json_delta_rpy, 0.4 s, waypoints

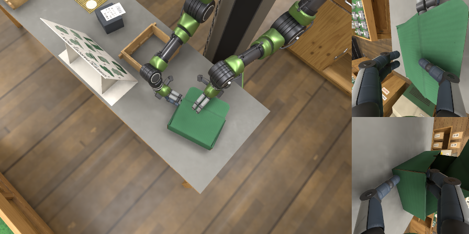R 423 -262 46, 32 81 -49, 19 45 87, 40, tips 0 -31 145, 12 28 146, -12 23 146. L 472 -175 177, 44 -34 -83, -66 50 -56, 39, tips 0 26 144, 12 -30 146, -12 -30 147. Base. Camera 830 -288 1167, -29 1 -96, -12 99 5

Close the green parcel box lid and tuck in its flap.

{"right": {"position": {"x": -9.7, "y": -2.8, "z": 18.8}, "rotation": {"roll": 0.4, "pitch": -0.5, "yaw": -0.1}, "grip": 0.37, "thumb": {"thumb_x": 0.0, "thumb_y": -0.3, "thumb_z": -0.5}, "index": {"index_x": 0.0, "index_y": 1.1, "index_z": 0.1}, "middle": {"middle_x": 0.0, "middle_y": 11.2, "middle_z": 1.4}}, "left": {"position": {"x": 2.6, "y": -0.6, "z": 0.6}, "rotation": {"roll": -1.4, "pitch": -2.1, "yaw": 0.0}, "grip": 0.40, "thumb": {"thumb_x": 0.0, "thumb_y": 11.6, "thumb_z": 2.6}, "index": {"index_x": 0.0, "index_y": -0.1, "index_z": -0.1}, "middle": {"middle_x": 0.0, "middle_y": -0.3, "middle_z": 0.1}}, "base": {"forward": 0.0, "left": -0.1, "turn_left": 0.0}}
